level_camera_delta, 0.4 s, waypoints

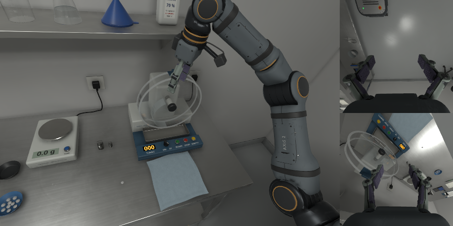R 61 288 453, -12 98 13, -48 6 -88, 68. L 270 469 -448, 0 100 0, 31 0 -95, 106. Camera 721, 9 68 73, 99 -12 0

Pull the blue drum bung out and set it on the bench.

R502490559505544509490 L500500500
